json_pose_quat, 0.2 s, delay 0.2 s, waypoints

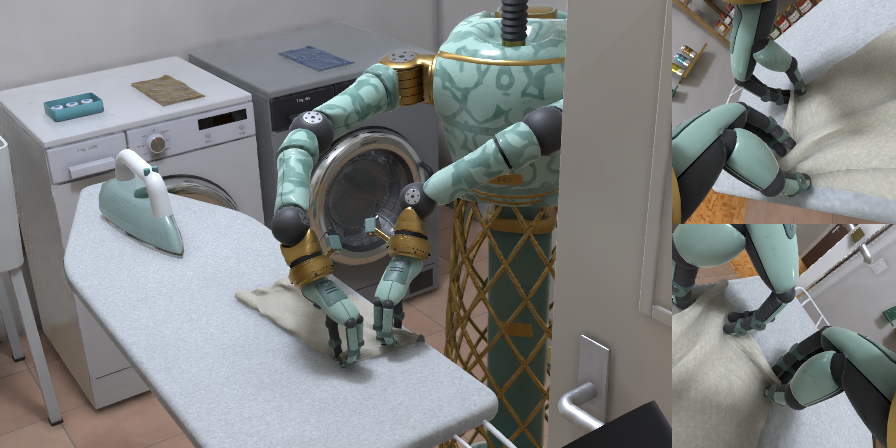R 527 -165 892, 5 0 -100, 55 84 3, 9, tips 12 27 104, 18 49 106, 4 48 106. L 456 -115 892, 2 0 -100, -100 8 -2, 30, tips 12 -12 104, 18 -54 106, 3 -55 105. Camera 1613 223 1642, -85 -30 -42, -31 95 -6
{"right": {"position": [0.527, -0.165, 0.892], "rotation": [0.026, 0.285, 0.958, 0.006], "gripper": 0.009, "thumb": [0.012, 0.027, 0.104], "index": [0.018, 0.049, 0.106], "middle": [0.004, 0.048, 0.106]}, "left": {"position": [0.456, -0.115, 0.892], "rotation": [0.006, -0.677, 0.736, -0.005], "gripper": 0.030, "thumb": [0.012, -0.012, 0.104], "index": [0.018, -0.054, 0.106], "middle": [0.003, -0.055, 0.105]}}

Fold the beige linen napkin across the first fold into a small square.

{"right": {"position": [0.527, -0.168, 0.889], "rotation": [0.021, 0.286, 0.958, 0.010], "gripper": 0.000, "thumb": [0.013, 0.034, 0.105], "index": [0.018, 0.043, 0.106], "middle": [0.003, 0.039, 0.106]}, "left": {"position": [0.460, -0.115, 0.889], "rotation": [0.007, -0.677, 0.736, -0.004], "gripper": 0.021, "thumb": [0.013, -0.014, 0.104], "index": [0.018, -0.044, 0.105], "middle": [0.003, -0.049, 0.105]}}
